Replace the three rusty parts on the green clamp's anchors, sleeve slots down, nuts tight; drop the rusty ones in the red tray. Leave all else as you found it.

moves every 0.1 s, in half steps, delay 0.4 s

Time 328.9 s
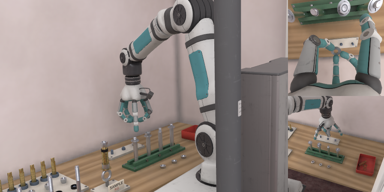C511 R489592594500600500405500531023t500481633i590471645m511516633r489516633l410471645e537493511

R527518490499514498500m499495498r501496498
R514516495
R504512499
R500508500
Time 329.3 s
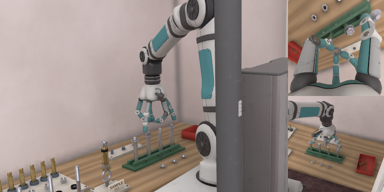C511 R505592588499600500422499563023t500481633i590471645m511516633r489516633l410471645e544491501

R500504500
Rm496497497
hold
hold
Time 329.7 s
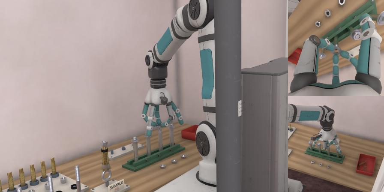C511 R511595586500600500429500571023t500481633i590471645m513515633r488515632l410471645e545491500

R502500499
R503502500
R503504500
R500506500
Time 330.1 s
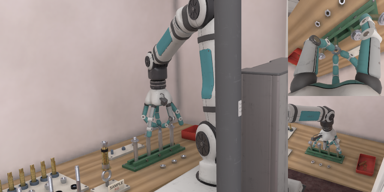C511 R511596586500600499429500571022t500481633i590471645m513514633r488515633l410471645e545491501

R500506500
R502504499
R502504499
R502506499m496497497r503498498
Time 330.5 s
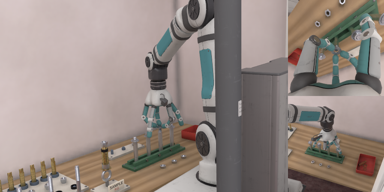C511 R511597586500600500429500570022t500481633i590471645m512515633r488515633l410471645e544491501

R502508499
R503508500
R501506502
R500506500
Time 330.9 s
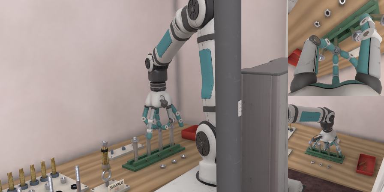C511 R511598586500600500429500570022t500481633i590471645m512515633r488515633l410471645e544491502

R502504499t500502499m498498499r501499499
R502502499t500499500m500499500r500499500
Rm500501500r500501500
Rt500499500m501501500r499501500
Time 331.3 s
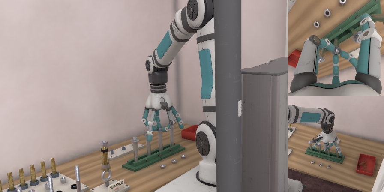C511 R511600586500600499429500570022t500481633i590471645m512515633r488515633l410471645e544491502

Rt500498500i503499499m501502500r499502500l497499499
Rt500495500i513496492m503504500r497504500l487496493
Rt500493500i513496492m504506500r496506500l487496492
Ri512496492r497505500l489496492
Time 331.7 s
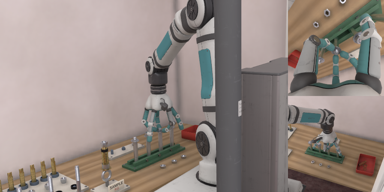C511 R511601586500600500429500570022t500481633i590471645m512515633r488515633l410471645e544491503

Ri512496491l492497493
Ri510497492l490496491
hold
Ri504499496l495498496
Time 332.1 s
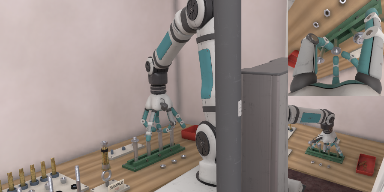C511 R511601586500600499429500570033t500475633i600468639m515520633r485520633l399468639e544491503

Ri502499498
Rl498500499
hold
R502492499t500501500m499499500
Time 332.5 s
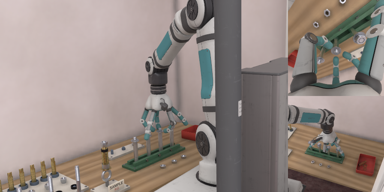C511 R511601586500600500429500570038t500473633i611464631m516522633r484522633l390464631e544491503

R502482499t500503498i499500501m498498498r501498499l502500501
R496470505t500502500i501500500m499498500r501499500l501500500
R488460514501496502500t500501499m499499499
R471462528500492500500t500502499i498501502m498498499r502498499l501501502
R449472549500488500500t500499500i499500500m499500500r501500500l499500499
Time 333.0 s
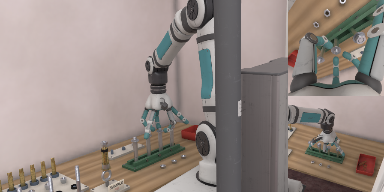C511 R511600586500600499429500570037t500473633i613463629m516522633r484522633l387464629e544491502

R433488564500486500500t500501499i499500500m499498499r501498499l501500501
R426500572500486500500t500500501i502499498m500500501r500499501l499499499
R431518568500486500500t500501500m500499500r500499500
R439544559501488502500t500503499i502500499m499498499r502498499l503501503
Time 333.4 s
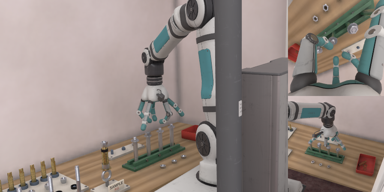C511 R507593589500600500427500568034t500475632i612464630m514520632r485521632l388464630e543491503

R453566544501492502500t500500501i503499497m501500500r501500500l499500500
R470578527m500501500r500500501
R486574515r499501501
R496558505
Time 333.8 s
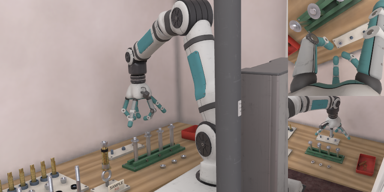C511 R490594606501600499420501559031t500476632i610464632m514519632r486519632l388463629e535496519

R500538500
R502522499
R502512499
R502506499
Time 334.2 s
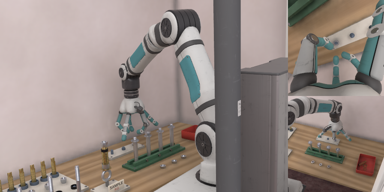C511 R484610611500600499418501557031t500476633i612464629m514519632r486519633l388464630e528503530

R502502499
hold
hold
hold
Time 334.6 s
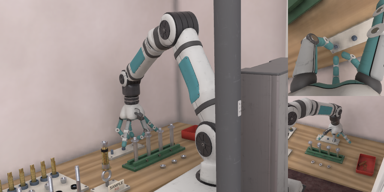C511 R484615611500600499418500558032t500476633i613463629m514520632r486520633l388464630e526504532

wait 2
R502510499t500501499r500499499
R502520499t500503498i498501502m499498499r502498498l500500499
R502522499t500502500i500500499m500499501r501499500l499500499
R502516499t500501500i499500500m500499500
R502510499t500502499i498501502m499498499r501498499l499500499
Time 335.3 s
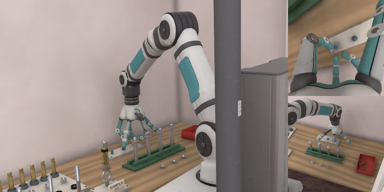C511 R484615611500600500418500558032t500476633i613463629m514520632r486519633l388464630e526504532

R502506499t500500501i501499499m500499500r500499500l497499497
Rt500500501l496499496
Rm500500501l496499496
Rt500501500i501500499r501499501l497499497
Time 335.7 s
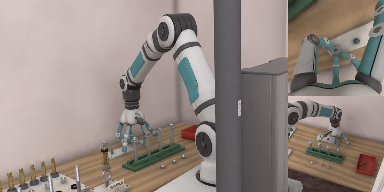C511 R484620611500600499418500558029t500478632i611464630m513519632r487518632l390464632e526505534

Rt500505500m497497500r503497500
Rm497496500r503496500
Rt500505500m497496500r503496500
Rt500505500m497496500r503496500
Rt500500499m500500499r500500499
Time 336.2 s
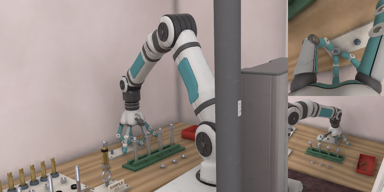C511 R484621611500600500418500558027t500479633i612463629m513518633r487517633l390465632e525506534

Rt500502498i499500501m499498498r501498498l498499498
Rt500503497i497501503m499498497r501498497l501500501
Ri495502505m498497498r502497498l504501503
Ri494502505l506502505
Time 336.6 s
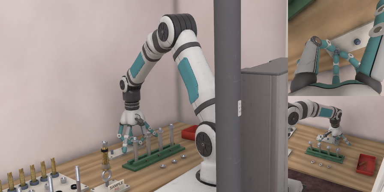C511 R484620611500600500418500558018t500484634i613463629m510514633r490514633l390464632e525506534

Rt500504498i494502505l506502505
Ri494502505l506502505
Ri494502505
Ri494502504
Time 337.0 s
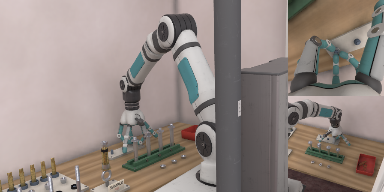C511 R484621611500600500418500558017t500484632i609464632m510514632r490514632l393465634e525506534

Ri494502504
Ri494502504
R502496499i493502504
R502492499
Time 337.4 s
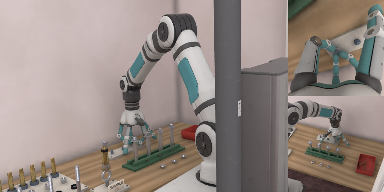C511 R484621611500600500418500558017t500484632i603467638m510514632r490514632l399467639e525506534

R502486499
R502480499t500504497i496501502l501500500
R502468499
R503450498
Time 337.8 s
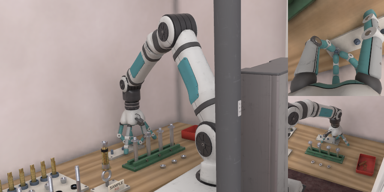C511 R484620611500600499418500558017t500484633i595469642m510514632r490514632l400467640e525505534

R510426493i498501501l504501502
R518408484l506502503
R532406469500504500500
R547418453500510500500l505502503
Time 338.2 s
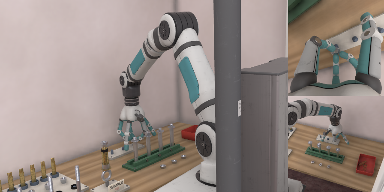C511 R484615611500600500418500558017t500484633i591470644m510514632r490514632l401468640e526504533

R564444438500514500500l505502502
R574472428500516500500
R575494430499516498500
R565504437499514498500
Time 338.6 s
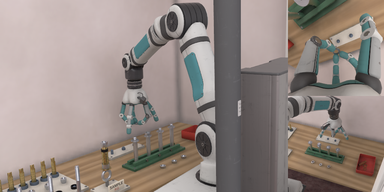C511 R489596606500600500420500559017t500484633i590471645m510514632r490514632l406469643e532498523

R550512453499510498500
R534516468
R518518484500502500500
R506516495
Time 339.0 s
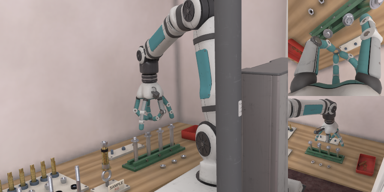C511 R503591594500600501426499567017t500484633i590471645m510514632r490514632l411471645e541492507

R500510500
R500506500
hold
hold
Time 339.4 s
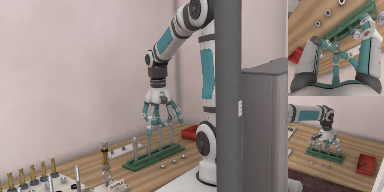C511 R511595586500600501429499571017t500484633i590471645m510514632r490514632l411471645e545490499

hold
R502500499
R502504499
R502504499
R500504500
R500504500
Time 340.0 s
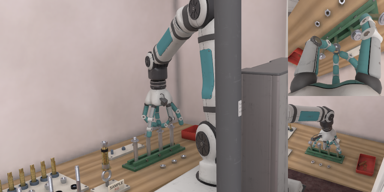C511 R511596586500600501429500571017t500484633i590471645m510514632r490514632l411471645e545491500

R502506499
R503506500
R503506500
R500508500
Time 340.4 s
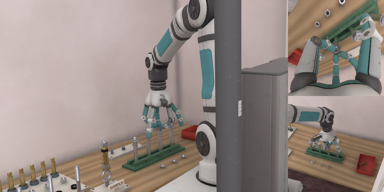C511 R511597586500600500429500571017t500484633i590471645m510514632r490514632l411471645e545491500

R500508500
R502506499t500502498m500498499r501499499
Rt500501500m500500501r501500500
Rt500499500m500501500r500501500
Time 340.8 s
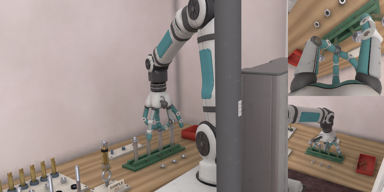C511 R511598586500600500429500571017t500484633i590471645m510514632r490514632l411471645e544491501

Rm501501500r499501500
Rt500498500m501501499
Rt500495500i510497495m503503500r497503500l490497495
Rt500493500i515495491m504505500r496505500l487496493
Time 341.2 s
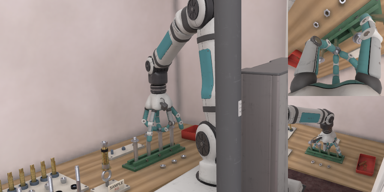C511 R511600586500600500429500571017t500484633i590471645m510514632r490514632l411471645e544491502

Ri517494488m503504500l483495490
Ri514496490l488496491
Ri510497492l490496492
Rl493497494
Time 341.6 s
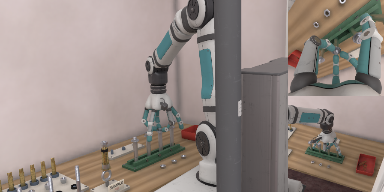C511 R511600586500600500429500571021t500482633i591470644m511516632r489515632l410471644e544491502

hold
Ri501499499l497499498
hold
hold
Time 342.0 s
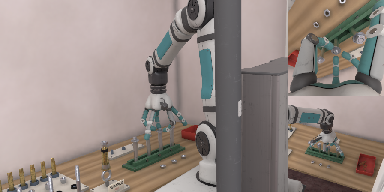C511 R511600586500600500429500571031t500476633i610464632m514519632r486519632l393465634e544491502

R500488500
R500474500l499500499
R502460499
R503452500
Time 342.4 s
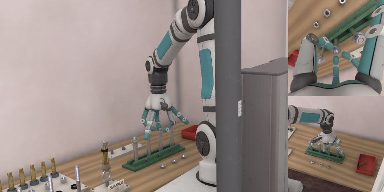C511 R511600586500600500429500571032t500476633i613463629m514519632r486519632l387463629e544491502

R503462500
R500476500
R500488500
hold
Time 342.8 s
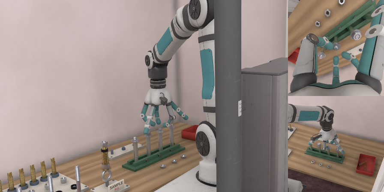C511 R510595586500600501429500571032t500476633i613463629m514519632r486519632l389464630e545490500

hold
hold
Rt500498503m501502503r499502503
Rt500484511m510513511r490513511
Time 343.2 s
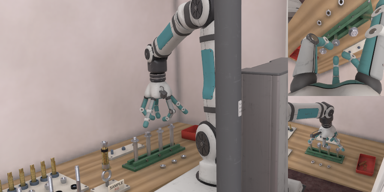C511 R511589586500600501429500571032t500476633i613463629m514519632r486519632l389464631e546490498

Rt500462516m524533517r476533517
Rt500446512m531542513r469542513
Rt500452503m528538504r472538504
Rt500469497m517524497r483524497
Rm509513497r491513497
Rr496506498
Rr498503499
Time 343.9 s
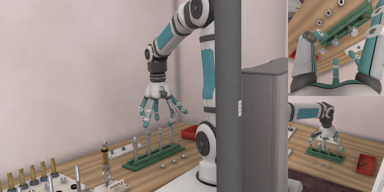C511 R511589586500600500429500571101t500441649i613463629m534547649r466547650l389464631e546490498

hold
R506498498t500509500m498497500r502498500
R512498493t500512500m496494500r504495500
R518500491t500512500m494492500r505492500
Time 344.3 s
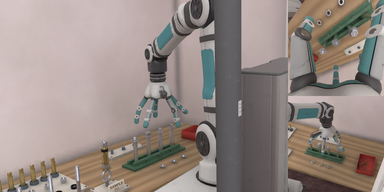C511 R511589586500600500429500571158t500410647i613463629m552572647r448572647l389464631e546490498

R522500489t500509500m494492500r506492500
R525498489t500507500m494492499r506492499
R525498489m494492499r506492499
R522498489t500504500m494492500r506491500
